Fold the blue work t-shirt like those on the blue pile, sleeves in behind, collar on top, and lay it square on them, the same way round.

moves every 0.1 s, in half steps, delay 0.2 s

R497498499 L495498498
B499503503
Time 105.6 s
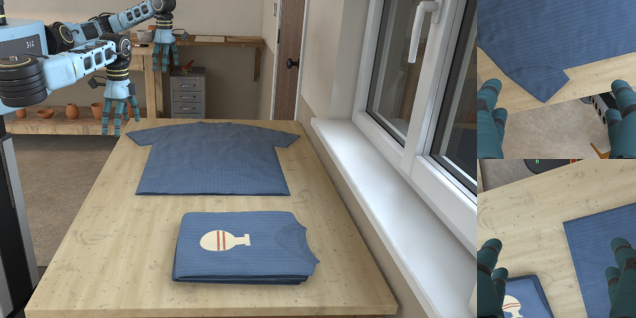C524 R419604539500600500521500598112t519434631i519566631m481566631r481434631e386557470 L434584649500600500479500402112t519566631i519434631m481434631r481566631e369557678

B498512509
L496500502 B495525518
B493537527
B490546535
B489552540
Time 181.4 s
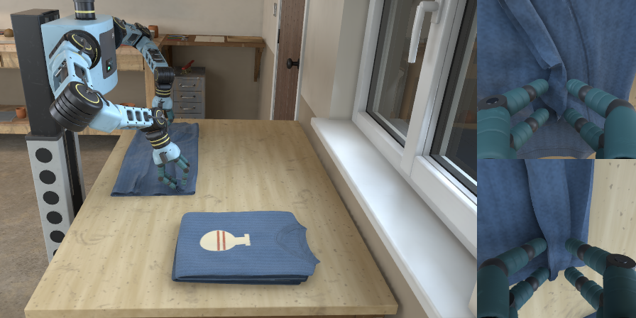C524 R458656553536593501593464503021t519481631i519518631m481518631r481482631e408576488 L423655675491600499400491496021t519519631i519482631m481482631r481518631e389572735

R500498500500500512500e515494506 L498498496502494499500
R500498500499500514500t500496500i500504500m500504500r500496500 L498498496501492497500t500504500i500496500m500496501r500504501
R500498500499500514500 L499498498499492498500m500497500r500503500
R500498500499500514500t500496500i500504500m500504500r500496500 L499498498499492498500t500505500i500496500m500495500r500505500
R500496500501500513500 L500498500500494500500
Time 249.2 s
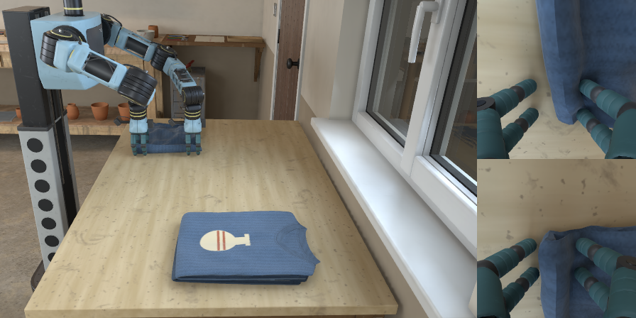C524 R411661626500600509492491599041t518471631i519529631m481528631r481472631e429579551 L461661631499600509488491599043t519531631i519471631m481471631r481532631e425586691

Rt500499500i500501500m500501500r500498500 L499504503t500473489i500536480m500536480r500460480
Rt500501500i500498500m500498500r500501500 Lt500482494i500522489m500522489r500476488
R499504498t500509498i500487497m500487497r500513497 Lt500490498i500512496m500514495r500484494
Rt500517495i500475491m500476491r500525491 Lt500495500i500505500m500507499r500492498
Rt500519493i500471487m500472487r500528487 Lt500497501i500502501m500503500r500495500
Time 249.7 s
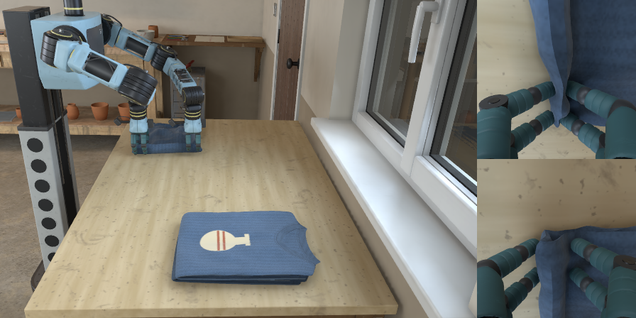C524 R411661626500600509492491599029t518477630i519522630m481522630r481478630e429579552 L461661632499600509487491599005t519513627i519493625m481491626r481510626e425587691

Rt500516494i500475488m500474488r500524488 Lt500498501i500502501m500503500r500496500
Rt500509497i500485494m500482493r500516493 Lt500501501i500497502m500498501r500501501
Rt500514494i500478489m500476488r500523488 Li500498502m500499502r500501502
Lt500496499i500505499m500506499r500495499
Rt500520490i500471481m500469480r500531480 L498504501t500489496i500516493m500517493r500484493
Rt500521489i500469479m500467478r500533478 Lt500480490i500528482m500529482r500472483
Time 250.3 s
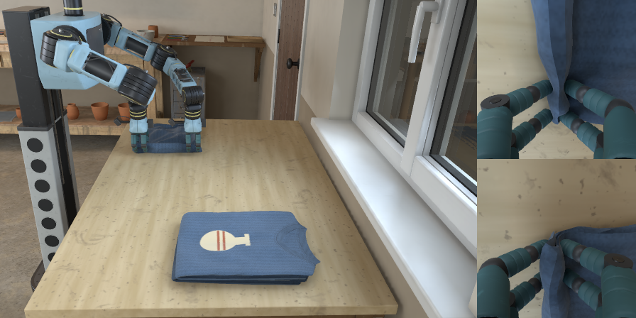C524 R411661626500600509492491599005t518488628i519510628m481512628r481489628e429579552 L461661632499600509488491599009t519514629i519489629m481489629r481511629e425586691

Lt500476487i500533477m500533476r500467477
Ri500468479m500467478 L499502498m500533476r500467477
Li500532477
hold
Rt500521489 L500504500
Rr500533478
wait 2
Rm500466478
R499502498 L498502501
R498496501 L499496503
R497488504 L498486505
R498478508501500502500m500466477 L499478510502500499500
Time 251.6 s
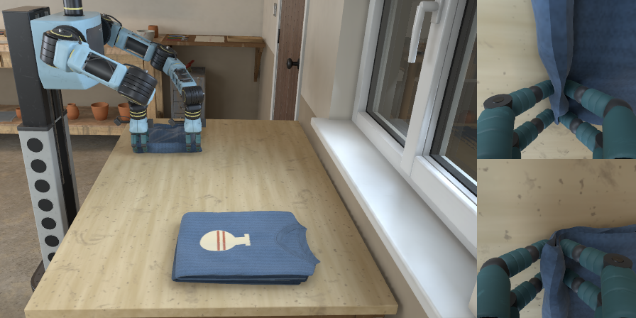C524 R411661626500600509492491599005t518489628i519510628m481511628r481489628e429579552 L461661632499600509488491599004t519512628i519492628m481491629r481510628e425586691

R497472511r500534477 L498470513
R499466514503498501500t500522488i500468478 L499466514503502501500
R497464515 L497462515
R498462517503498501500 L497458515504502503500
R498460517503498501500 L498458517
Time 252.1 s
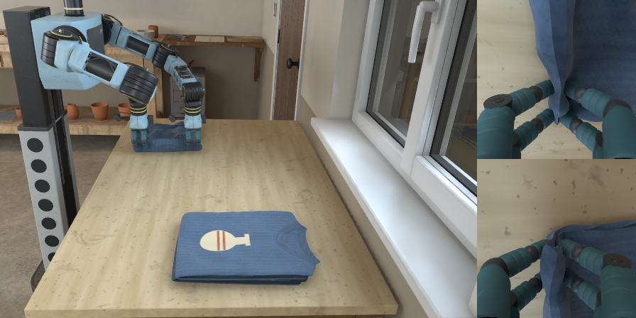C524 R411656628499599510492490599004t518489628i519509628m481511629r481489628e430578552 L461657634500599510488490599004t519512628i519492628m481491629r481510628e425585694

R499456519503498501500 L498456517505500502500
R499454519503498501500 L499454519
R497452520 L497450520
R497450520503500501500 L496448523
R496448523 L496446523
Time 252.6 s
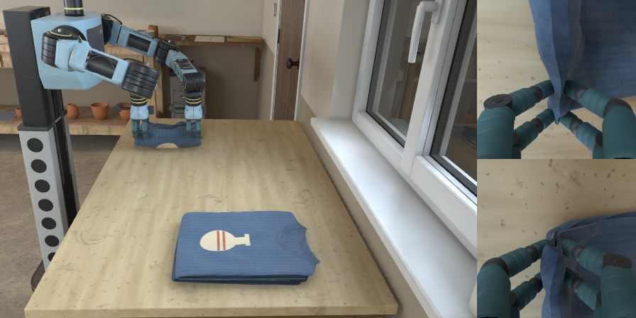C524 R411648631498599512491488599004t518489628i519509628m481511629r481489628e431575553 L461648637499599512489487599004t519512629i519492628m481491629r481510628e427581697

R497446524 L496446523
R497444524e510470522 L498444522
R497442524 L497442524
R497442524 L497440524
R498440526 L498440526e502468524
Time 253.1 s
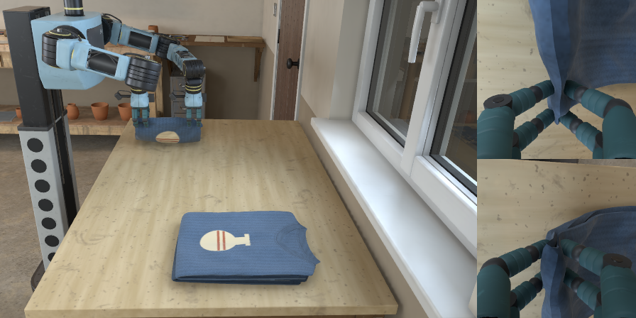C524 R411637636498599513491487599004t518489628i519509628m481511629r481489628e433570556 L461637642499599513489487599004t519512629i519492628m481491629r481510628e427577703

R498440526 L498440526
R498438526 L498438526
R498438526 L497438527
R498438526 L497436527
R498438529497500499500 L497436527
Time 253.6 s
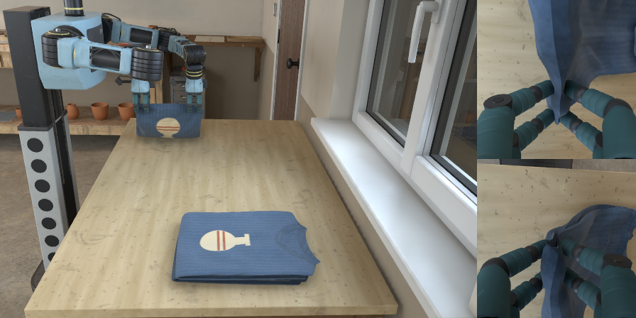C524 R411625641498599513491487599004t518489628i519509628m481511629r481489628e435564561 L461625647499599513489487599004t519512629i519492628m481491629r481510628e427571708

R498436529 L499436528498500501500e496464523
R499436530495500498500 L499438530496500500500e493456529
R499438530 L500438532e491454530
R498440533495500498500 L497438531496500500500e490460531
R498440533495500498500 L499438530496500500500
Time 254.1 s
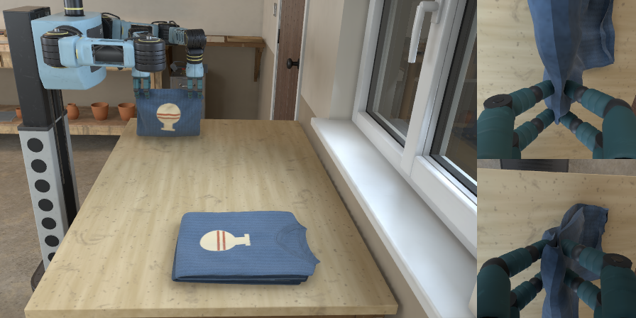C524 R412611647498599512491488599004t518489628i519509628m481511629r481489629e436558568 L461612653499599512489488599004t519512629i519492628m481491629r481510628e426564714

R499440530495498498500 L499438530495500498500e486458528
R498440526496498500500 L499438528495500498500e485454527
R498442522496500500500 L499440523496500500500
R499442519495500498500 L498442517496500500500
R500442512495500498500 L500442512496500500500e490462510
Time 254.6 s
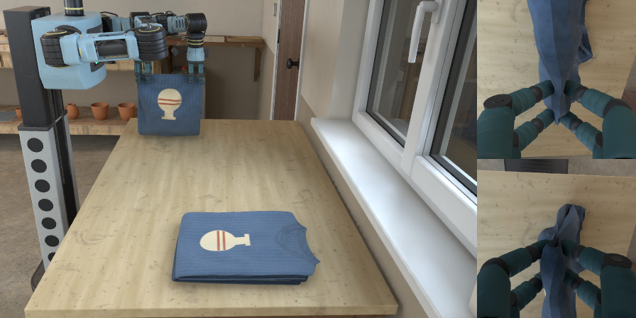C524 R412599654499600508490492599004t518489628i519509628m481511629r481489629e435551577 L461599660500600508489492599004t519512628i519492628m481491629r481509628e424555720

R499444507495500498500 L498444508495500498500e490462508
R499446503493500499500 L498446505495500498500e493468504
R499448503493500499500 L498446501493500499500e493476504
R500450500493500499500 L500448500493500499500
R500452500492500498500e486456512 L502450499493500499500
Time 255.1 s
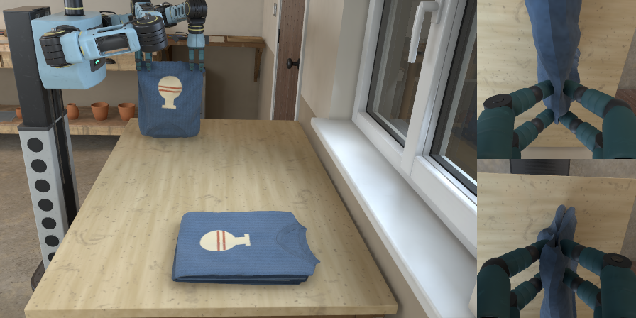C524 R412587657499600504490496599004t518489628i519509628m481511629r481489629e434545582 L462587663500600504489496599004t519512628i519492628m481491629r481509628e421548723

R500454500492500498500e484448509 L502454499493500499500e495478498
R502454499492500498500e483448507 L501456497493500499500e493470499
R502458499e485458506 L501458497493500499500e491470500
R501462497495500498500e485464506 L501460497495500498500
R501464497495500498500e484466504 L502464499495500498500
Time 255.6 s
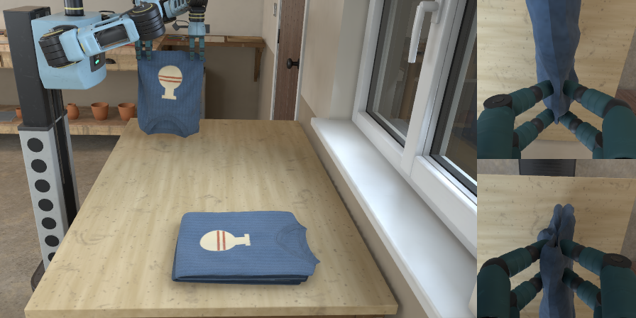C524 R413577657500600498491502600004t518488628i519509628m481511629r481489629e431537585 L462577663500600499489501599004t519512628i519492628m481491629r481509628e420543724

R501466497e484468504 L502466499496500500500
R501476497496500500500e489476504 L499476498
R499486498 L499486498497500499500i500533476
L498494496
Lm500534475
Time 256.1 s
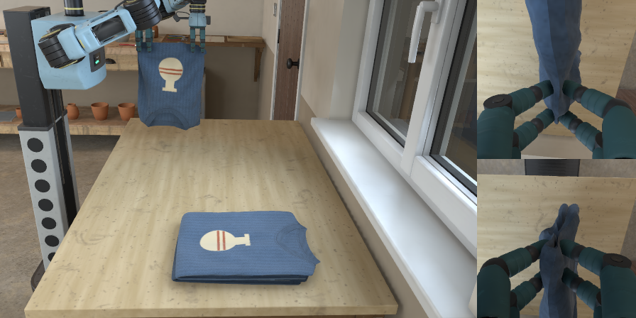C524 R413571657501600495490505599004t518488628i519509628m481510629r481489629e428530586 L463571663501600495489505599004t519512628i519492628m481491629r481509628e419539723

hold
hold
hold
hold
R498498496
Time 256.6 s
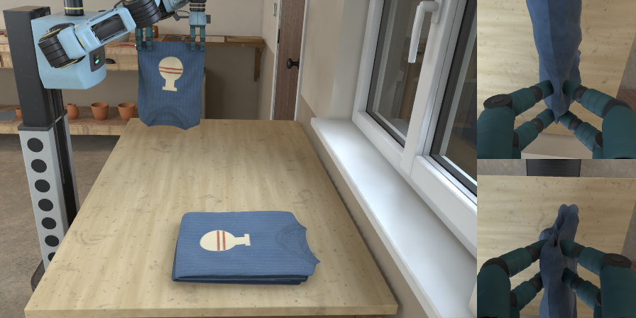C524 R414570657500600494491506599004t518488628i519509628m481510629r481489629e427529587 L463570663501600494489506599004t519512628i519492628m481491629r481509628e419539723

R499498494 L498498496
hold
hold
hold
hold
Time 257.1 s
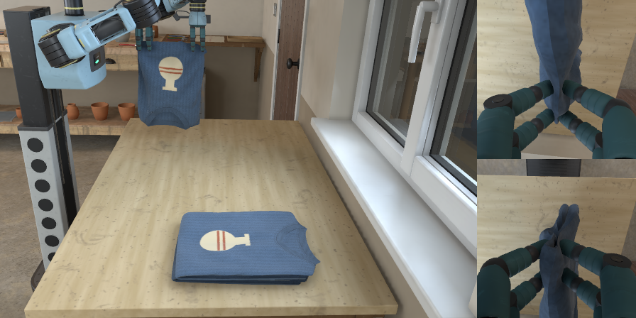C524 R414570657500600494491506599004t518488628i519509628m481510629r481489629e428529586 L463570663501600494489506599004t519512628i519492628m481491629r481509628e419539723

hold
hold
hold
hold
hold
hold
